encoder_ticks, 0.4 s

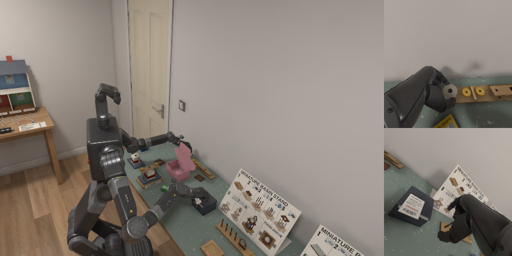R joints 11 61 -24 120 19 -51 43, 474 -322 151, 34 -7 -94, 94 11 33, 41, tips 15 8 124, 15 85 126, 6 43 74, -10 40 66, -22 39 60. L joints 29 18 -7 70 24 -50 41, 635 279 56, 28 -47 -84, -86 -51 0, 19, tips 15 -22 124, 15 -70 125, 6 -44 64, -10 -41 58, -21 -41 52. Torso joints 388. Base. Camera -30 -1207 1167, 36 80 -47, 93 -37 8
2168,2739,1771,3411,2263,1463,2539,41,15,8,124,15,85,126,6,43,74,-10,40,66,-22,39,60,2381,2252,1970,2847,2318,1475,2515,19,15,-22,124,15,-70,125,6,-44,64,-10,-41,58,-21,-41,52,388,0,0,2048

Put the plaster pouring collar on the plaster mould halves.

2056,2808,1874,3391,2237,1479,2646,40,15,8,124,15,85,126,6,43,74,-10,40,66,-21,39,60,2355,2294,1981,3089,2312,1275,2604,5,16,-37,121,17,-57,122,6,-45,63,-11,-42,57,-22,-42,51,388,0,0,2048
